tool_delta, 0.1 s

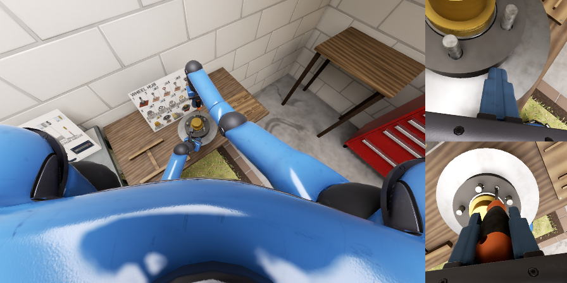R -83 659 529, -1 100 0, 97 1 26, 33. L -87 818 370, 29 75 60, 91 -1 -42, 0. Base. Camera 917, 0 92 40, 100 0 0

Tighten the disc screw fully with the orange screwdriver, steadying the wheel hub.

R501501503500499500467 L505494505501501500501 B500500500
